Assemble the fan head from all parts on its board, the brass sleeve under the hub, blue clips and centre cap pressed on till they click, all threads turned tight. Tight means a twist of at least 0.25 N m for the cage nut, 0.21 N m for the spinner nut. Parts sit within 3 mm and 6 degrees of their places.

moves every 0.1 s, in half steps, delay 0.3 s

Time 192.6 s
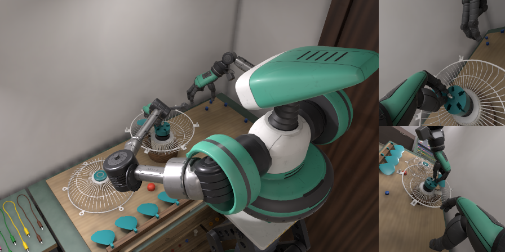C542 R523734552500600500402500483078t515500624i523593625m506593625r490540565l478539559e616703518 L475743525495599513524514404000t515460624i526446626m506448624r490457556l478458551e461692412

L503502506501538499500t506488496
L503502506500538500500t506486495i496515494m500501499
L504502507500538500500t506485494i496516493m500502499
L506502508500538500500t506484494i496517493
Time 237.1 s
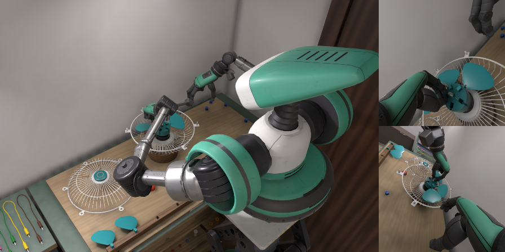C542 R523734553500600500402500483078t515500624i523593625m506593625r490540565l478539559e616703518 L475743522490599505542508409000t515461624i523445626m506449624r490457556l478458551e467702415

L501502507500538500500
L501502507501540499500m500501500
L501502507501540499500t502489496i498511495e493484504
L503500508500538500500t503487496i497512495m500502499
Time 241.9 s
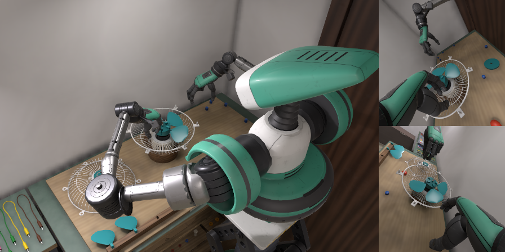C542 R523734553500600500402500483078t515500624i523593625m506593625r490540565l478539559e616703518 L473730492499600508446507416020t515471625i523436625m506436625r490460566l479461560e454690385

L487548411496494499500
L487548411496494499500
L487548411496492499500
L487548411497492500500
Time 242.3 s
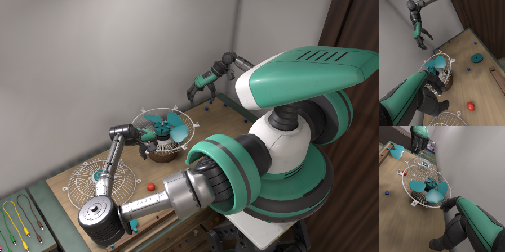C542 R523734552500600500402500483078t515500624i523593625m506593625r490540565l478539559e616703518 L470739472499600506450505414020t515471625i523436625m506436625r490460566l479461560e455687365

L489548412497494500500
L489548412496494499500
L487548411496494499500
L487548411497494500500
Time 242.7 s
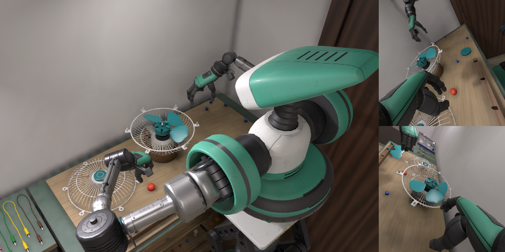C542 R523734553500600500402500483078t515500624i523593625m506593625r490540565l478539559e616703518 L467749453500600504454503411020t515471625i523436625m506436625r490460566l479461560e459678350

L489546412497494500500
L489544415497494500500
L489536429497494500500
L492526449
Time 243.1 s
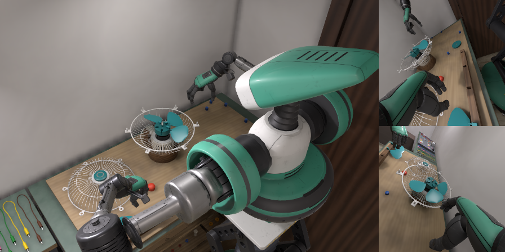C542 R523734553500600500402500483078t515500624i523593625m506593625r490540565l478539559e616703518 L465760434500600502458502409020t515471625i523436625m506436625r490460566l479461560e463668342

L496516470
hold
hold
hold
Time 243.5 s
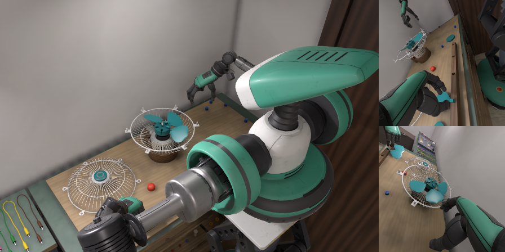C542 R523734552500600500402500483078t515500624i523593625m506593625r490540565l478539559e616703518 L463768419500600500462500407020t515471625i523436625m506436625r490460566l479461560e466662338

hold
L500500500t500499500i500501501
L500504500
L501508501i500501500
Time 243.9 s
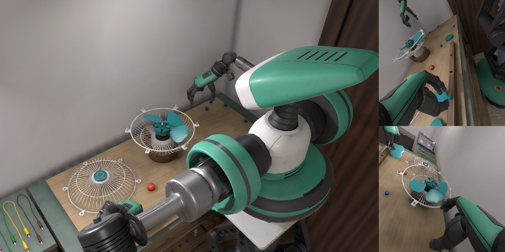C542 R523734553500600500402500483078t515500624i523593625m506593625r490540565l478539559e616703518 L462769417500600500462500408020t515471625i523436625m506436625r490460566l479461560e466662338

L501510501
L500510503
L499512501
L500510500500498500500
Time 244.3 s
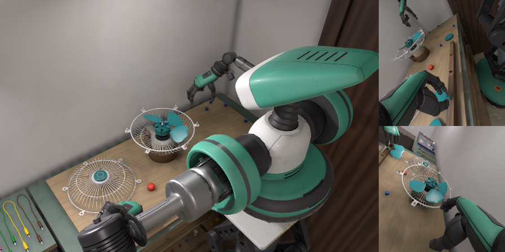C542 R523734552500600500402500483078t515500624i523593625m506593625r490540565l478539559e616703518 L462770417500600500462500408018t515470625i523437625m506436625r490460566l479461560e466662338

L500510500
L500510500
L500510500
L501510499
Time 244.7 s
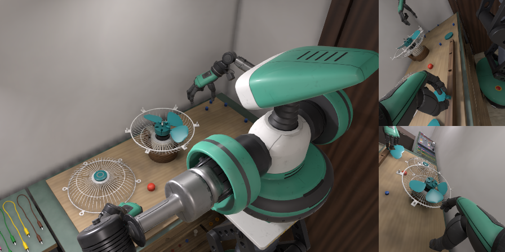C542 R523734553500600500402500483078t515500624i523593625m506593625r490540565l478539559e616703518 L462772418500600500463500407018t515470625i523437625m506436625r490460566l479461560e465664339

L501510499
L500510500
L500512500
L500510500
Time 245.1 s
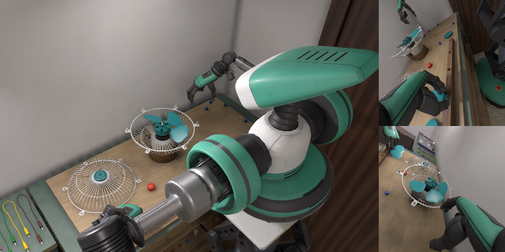C542 R523734553500600500402500483078t515500624i523593625m506593625r490540565l478539559e616703518 L462774418500600500463500407018t515470625i523437625m506436625r490460566l479461560e465666340

hold
L500500500
hold
Lt499500500
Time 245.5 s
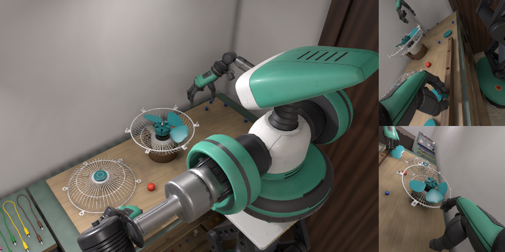C542 R523734552500600500402500483078t515500624i523593625m506593625r490540565l478539559e616703518 L462776418500600500463500407018t516470625i523437625m506436625r490460566l479461560e464667340

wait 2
Lt499499499
Lt499495500i500503500m500504500
L500500503t500495500i500504500m500505500
L499500504i500504500m500505500
Lt500495500i500505500m500505500
Lt500494500i500505500m500505500
Li500505500m500505500
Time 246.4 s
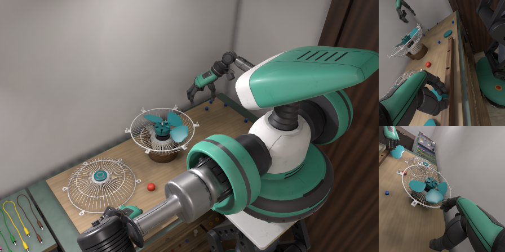C542 R523734552500600500402500483078t515500624i523593625m506593625r490540565l478539559e616703518 L462776418500600500463500407013t515467625i523439625m506439625r490460566l479461560e464667340

Lt500493499i500505500m500505500
Lt500496498i500501499m500501499
Lt501489496i499504498m500503498r500500499l500499499
L501496501t502484494i498507497m499505497r500500497l500500497
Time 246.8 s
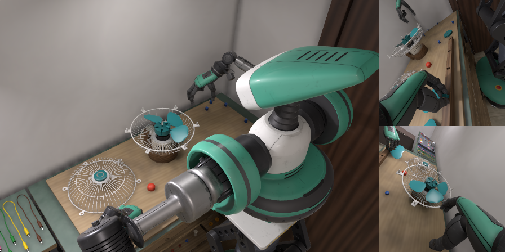C542 R523734552500600500402500483078t515500624i523593625m506593625r490540565l478539559e616703518 L462776418500600500463500407004t515464625i524444626m506445626r490460566l479461560e464668340

L501484501t502482494i498509497m499506497
L500472503t502485495i498508497m500504498r500500497l501500497
L500462508501498499500i498509496r500500497l501499497
L503456520501494499500t502491496i498509496m500501499
